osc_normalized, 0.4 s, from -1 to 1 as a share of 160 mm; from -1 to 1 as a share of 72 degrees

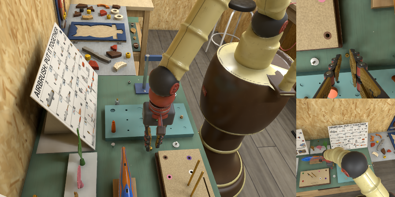R 508 368 40, 0 0 -100, 100 0 0, 21. Base. Camera 634 854 713, -13 -72 -68, -99 9 10

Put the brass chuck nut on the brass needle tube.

[0.019, 0.001, -0.089, 0.002, -0.006, 0.000, 0.68, 0.000, 0.000, 0.000]
